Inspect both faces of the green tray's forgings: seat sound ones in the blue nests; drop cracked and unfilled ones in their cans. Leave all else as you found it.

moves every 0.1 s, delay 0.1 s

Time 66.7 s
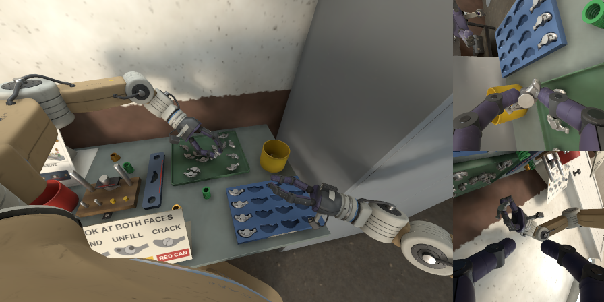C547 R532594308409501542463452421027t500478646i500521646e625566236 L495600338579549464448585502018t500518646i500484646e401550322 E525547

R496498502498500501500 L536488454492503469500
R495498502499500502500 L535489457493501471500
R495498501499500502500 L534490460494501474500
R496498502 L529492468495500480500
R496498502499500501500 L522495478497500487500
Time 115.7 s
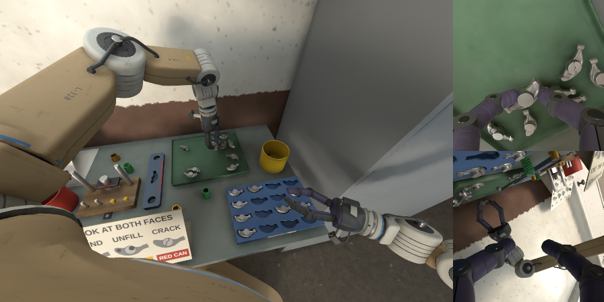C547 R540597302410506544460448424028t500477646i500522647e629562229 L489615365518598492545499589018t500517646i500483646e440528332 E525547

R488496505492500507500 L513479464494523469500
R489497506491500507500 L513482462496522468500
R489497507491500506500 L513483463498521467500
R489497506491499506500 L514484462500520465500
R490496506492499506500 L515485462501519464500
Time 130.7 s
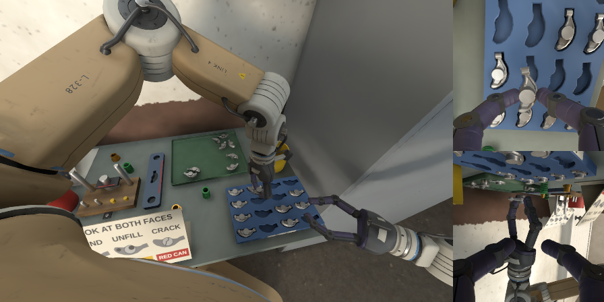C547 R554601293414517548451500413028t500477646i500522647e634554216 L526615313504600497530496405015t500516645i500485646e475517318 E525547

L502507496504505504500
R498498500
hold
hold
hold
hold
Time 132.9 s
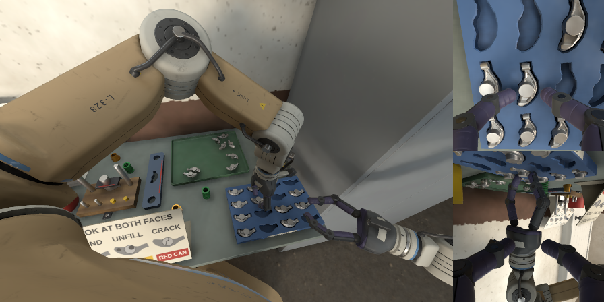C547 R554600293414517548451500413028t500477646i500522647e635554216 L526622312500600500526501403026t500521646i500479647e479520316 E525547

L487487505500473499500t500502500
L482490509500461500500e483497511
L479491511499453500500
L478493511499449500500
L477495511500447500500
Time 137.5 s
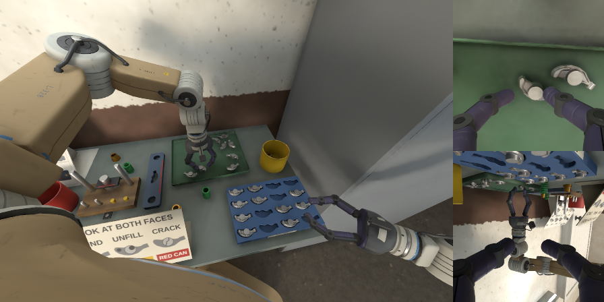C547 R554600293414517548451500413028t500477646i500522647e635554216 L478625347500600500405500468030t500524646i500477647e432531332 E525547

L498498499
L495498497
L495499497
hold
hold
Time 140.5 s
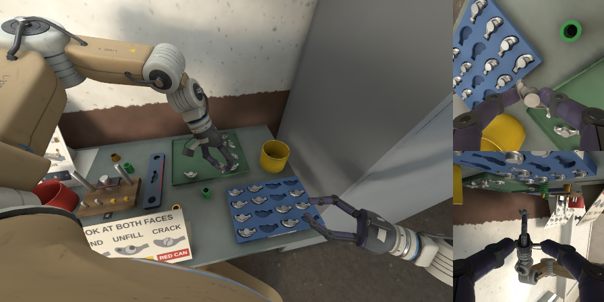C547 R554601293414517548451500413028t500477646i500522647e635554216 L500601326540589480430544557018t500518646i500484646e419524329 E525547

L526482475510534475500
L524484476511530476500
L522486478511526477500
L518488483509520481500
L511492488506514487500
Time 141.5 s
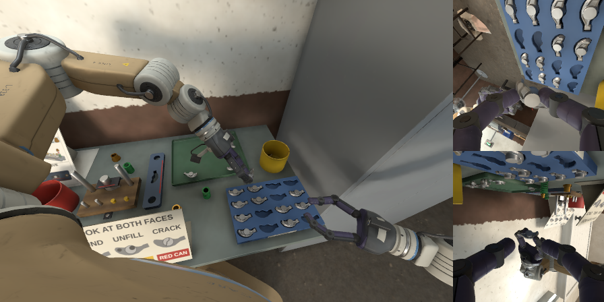C547 R554601293414517548451500413028t500477646i500522647e635554216 L514593313562571468495545589018t500518646i500484646e416530329 E525547

L505507495510508504500
L509512491517514507500
L512517489521519510500e550478504
L514520487524523513500
L515522486524526515500
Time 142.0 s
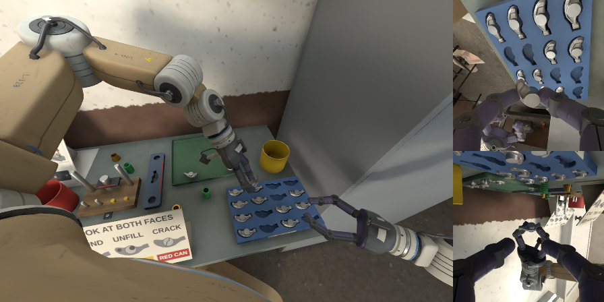C547 R554601293414517548451500413028t500477646i500522647e635554216 L519601310543587477516518597018t500518646i500484646e436522331 E525547

L516523485523529516500
L516524485520530517500
L514523486517528516500
L512522487514525516500
L509518490510519512500
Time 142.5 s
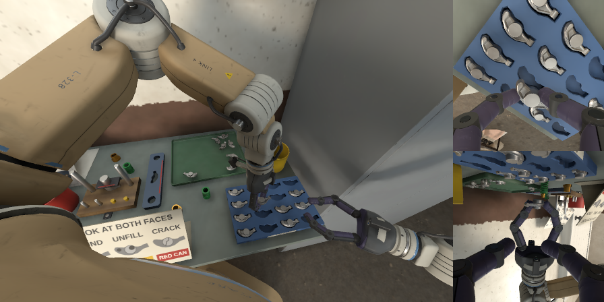C547 R554601293414517548451500413028t500477646i500522647e635554216 L526613303508600495560499580018t500518646i500484646e473517319 E525547

L506513493506513508500
L501507496503507504500
hold
hold
hold
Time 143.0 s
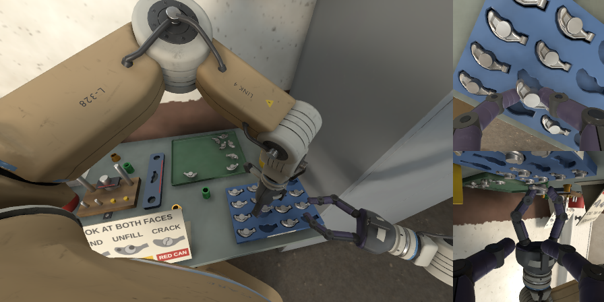C547 R554601293414517548451500413028t500477646i500522647e635554217 L527617302500600500570500572018t500518646i500484646e482518313 E525547

L500503499500497500500
L500507499500495500500
L499511499
L498511499
L498509499
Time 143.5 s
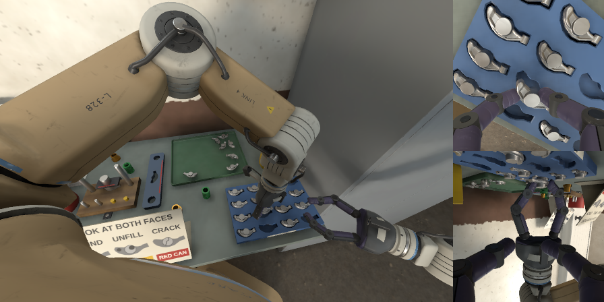C547 R554601293414517548451500413028t500477646i500522647e635554217 L527622302500600500567500575018t500518646i500484646e483521314 E525547

L499507500t500492497i500511497e503502498
L499504500t500497499i500504499e503502498
L499502499t500501500i500499500
Lt500503500i500497499
Lt500504500i500496499
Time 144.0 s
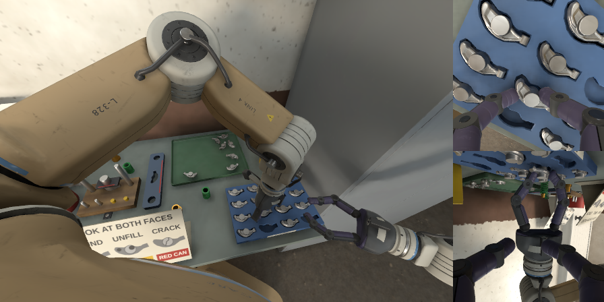C547 R554601293414517548451500413028t500477646i500522647e635554217 L528624302500600500567500575022t500520646i500482647e484523313 E525547

hold
Li500497500
hold
Lt500501500i500498500
L498499500
hold
L498498499
L498498499
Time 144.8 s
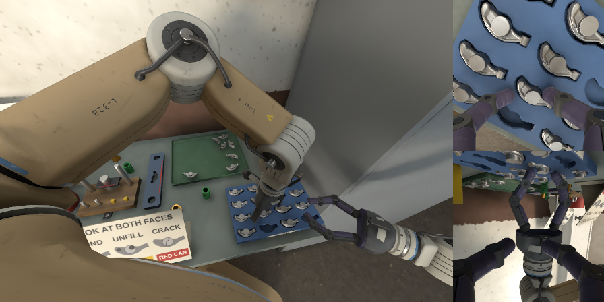C547 R554601293414517548451500413028t500477646i500522647e635554217 L527624302500600500567500575030t500524646i500477646e484522313 E525547

hold
hold
L498491500
L496484501i500499500
L487481507500498500500t500497499i500504499
L475483514500497500500t500498500i500502500
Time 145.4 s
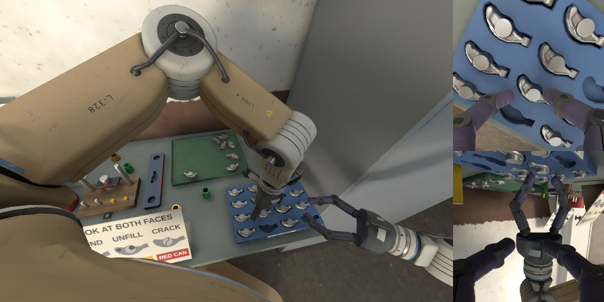C547 R554601293414517548451500413028t500477646i500522647e635554217 L526620302500600500566500575030t500524646i500477646e481519315 E525547

L463486522500495500500t500497499i500504499
L453489528500494500500t500501501i500498501
L448492530500494500500t500497499i500504499e452489520
L446495531500494500500t500501501i500498501e450491517
L445496532500493501500i500499501
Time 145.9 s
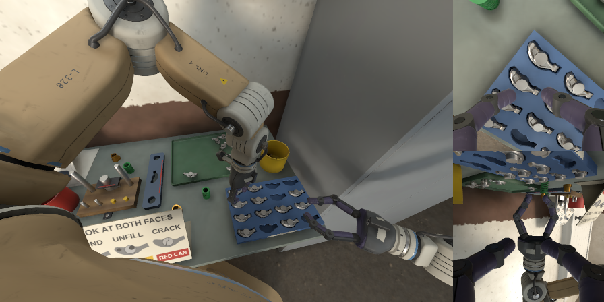C547 R554601293414517548451500413028t500477646i500522647e635554216 L502615317501600500558499581024t500520645i500480646e458513325 E525547

L447498531500493501500
L447500532500494500500e446507510
L447501531500494500500e445512507
L449503529500494501500e448518505
L455505526500494501500e457519502
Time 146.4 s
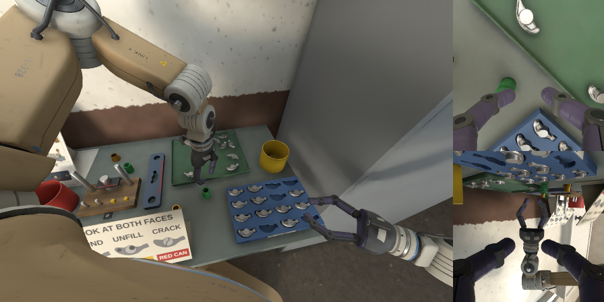C547 R554601293414517548451500413028t500477646i500522647e635554216 L478615331501600500549500587027t500522646i500478647e429517329 E525547

L468507519e472515500
L479508512501497501500e483515501
L490504506
hold
L500499499
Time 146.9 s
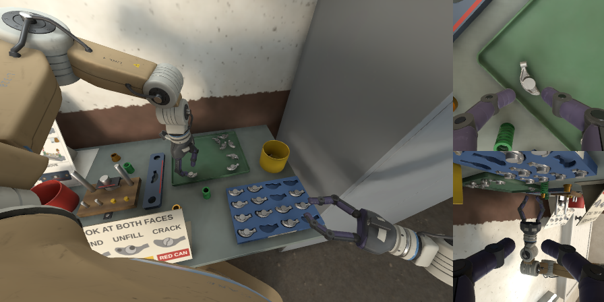C547 R554601293414517548451500413028t500477646i500522647e635554216 L466619339500600500544500590027t500522646i500478647e420523329 E525547

hold
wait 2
L500499499
L501499499
hold
hold
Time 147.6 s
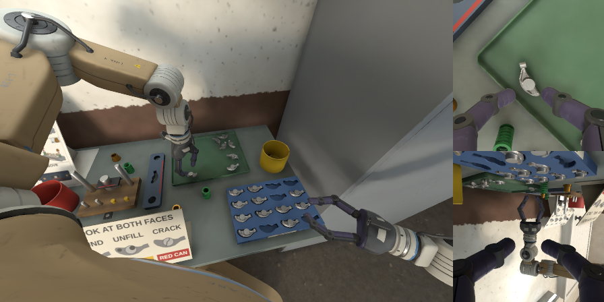C547 R554601293414517548451500413028t500477646i500522647e635554216 L467619339500600500544500590027t500522646i500478647e421523329 E525547

hold
L499500499500495499500
L499502499500489499500
L499508499500485500500
L499513499500486500500
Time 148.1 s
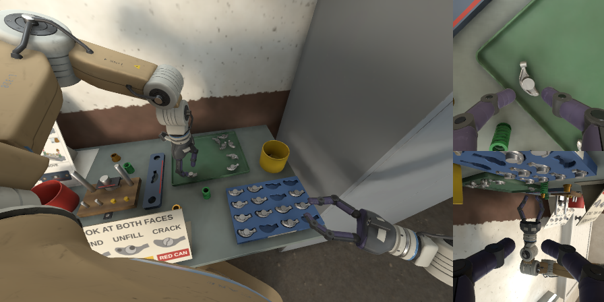C547 R554601293414517548451500413028t500477646i500522647e635554216 L467620339500600500535500594027t500522646i500478647e421524329 E525547

L499513499500491500500
L499510500
L500505502
L501501505
L502498507
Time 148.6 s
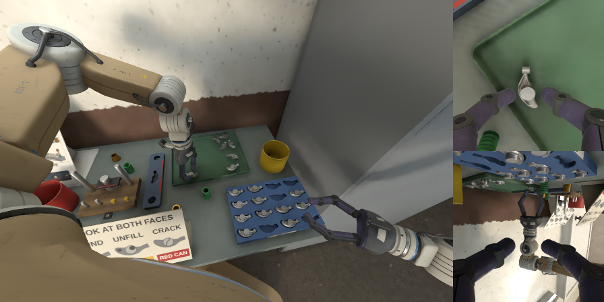C547 R554601293414517548451500413028t500477646i500522647e635554216 L467625340500600500525500597027t500522646i500478647e422527330 E525547

L502498507
L501499505
L500499502
L499499498
L499498494
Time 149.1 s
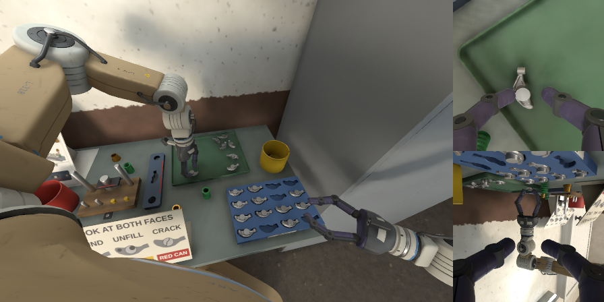C547 R554601293414517548451500413028t500477646i500522647e635554216 L467625342500600500525500597028t500522646i500478647e422527330 E525547

L499498494
hold
L499499499
L499499499
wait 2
L499499499500504500500
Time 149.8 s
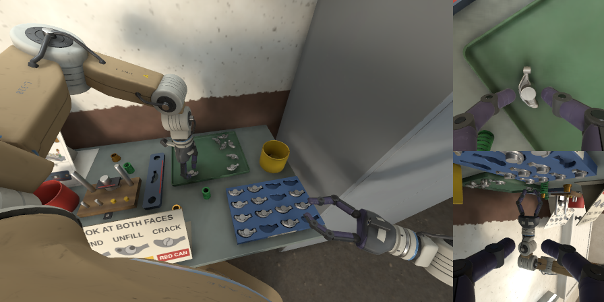C547 R554601293414517548451500413028t500477646i500522647e635554216 L467625341500600500525500597028t500522646i500478647e422527330 E525547

L500500498500508500500
L500500498500510500500
L499500498500509500500
L499502498500506500500
L499505499t500495500i500505500
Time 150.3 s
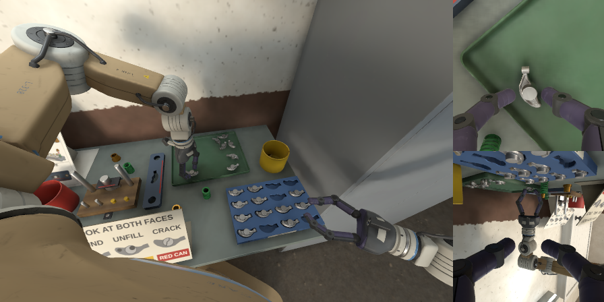C547 R554601293414517548451500413028t500477646i500522647e635554216 L467626341500600500538500593028t500522646i500478647e422528330 E525547

L499505499
Lt500494500i500505500
L500500499t500494500i500505500
Lt500499499i500502499
Lt500496498i500508497
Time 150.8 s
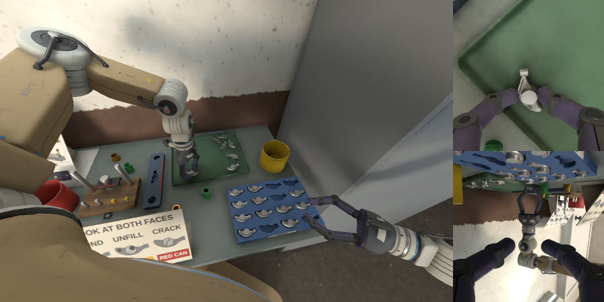C547 R554601293414517548451500413028t500477646i500522647e635554216 L467628341500600500539500592018t500517646i500482647e423529331 E525547

Lt500492496i500514494
R498498500499500501500t500499500i500501500 L499498499t500489495i500517493
R492497504493500506500 L499490499t500489496i500516494
R484494510486501511500 L500480499500500499500
R473491519476501519500e490511529 L503475497498501496500
R466489524470500524500 L507474495496502491500e485487493
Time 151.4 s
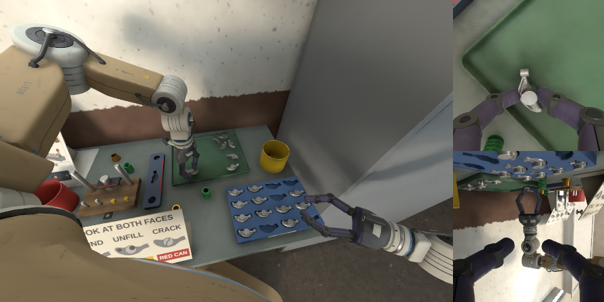C547 R550599296413514547451483414030t500476646i500523647e633557223 L467623340501600500539500592015t500516646i500484646e420526330 E525547

R470491520474500520500 L514475491493504483500e474495491
R480493512483500513500 L522475488490505476500
R486495507489500508500 L528477484488506470500
R488496507490500507500 L530479483488507468500
R488495508490500507500 L531480483488507466500
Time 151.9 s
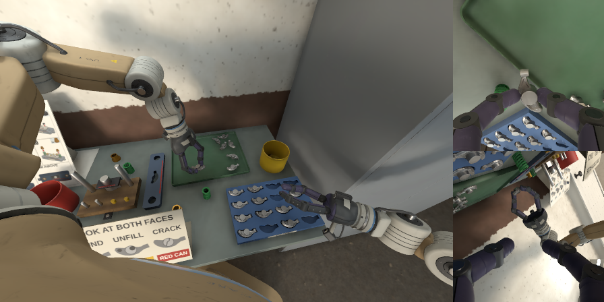C547 R538596305409505542463440429030t500476646i500523647e628562232 L480610334541589481547497588015t500516646i500484646e404529324 E525547

R488496507491500507500 L532481484489506465500
R489496506492500506500 L533482483489505464500
R491497505493499505500 L533484482490504465500
R493497504495499504500 L534485481491504465500
R493498503496500503500 L536486480491503464500
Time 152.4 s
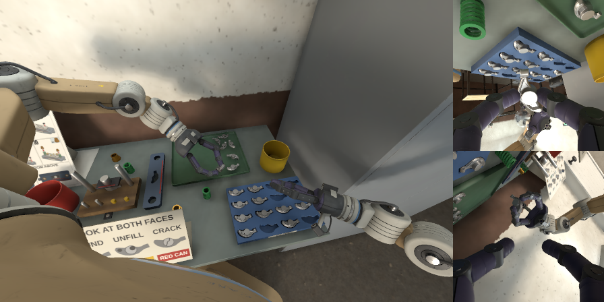C547 R533595308409502541470428437030t500476646i500523647e624565236 L497601326578551464550484585015t500516646i500484646e397543321 E525547

R494498502497500502500 L536487481492501467500e516538505
R494497502497500502500 L534489482493500470500
R494497503497500503500 L529492484495500478500
R494497502497500503500 L523495486496500485500
R496498501 L513497492498499492500
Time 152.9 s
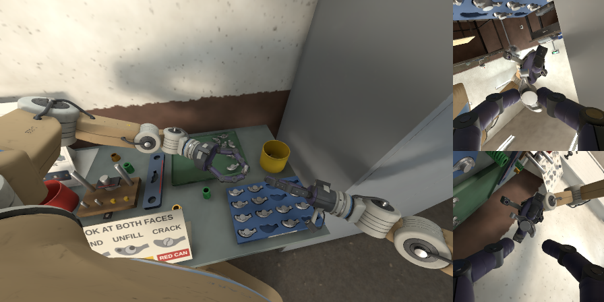C547 R529594310409501540474423442030t500476646i500523647e622567238 L514594317591505458541471586015t500516646i500484646e405559322 E525547

L505499496499499497500
L501499498
hold
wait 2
R501499498
R502499498
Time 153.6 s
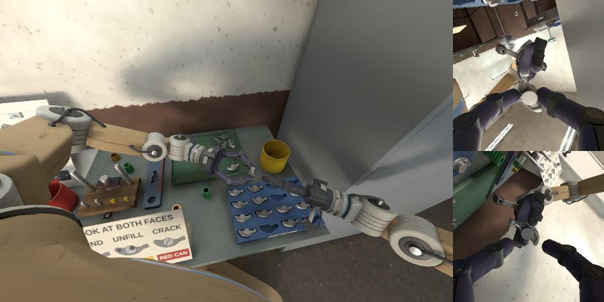C547 R529593311409500540474422443030t500476646i500523647e622567239 L516594316591500459539471587015t500516646i500484646e406561322 E525547

hold
hold
hold
R490498501501501500500
R481498503502502500500
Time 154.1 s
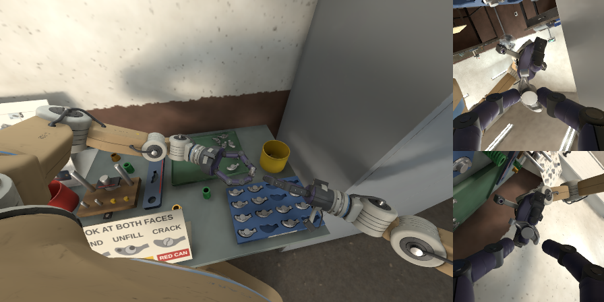C547 R526593311409500541474423442030t500476646i500523647e622567239 L516594316591500459539471587015t500516646i500484646e406561322 E525547

R480498504
R485498504
R490498503500501500500
R493499502t500506500i500494500
R495499501
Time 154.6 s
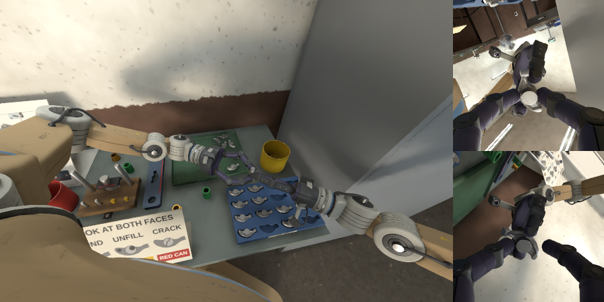C547 R520593313410499543473423442028t500477646i500522647e618570243 L516594316591500459539471587015t500516646i500484646e406561322 E525547

Rt500501500i500493500
R498498499i500493499
Rt500505498i500495498
Rt500511497i500491496
Rt500515495i500486494
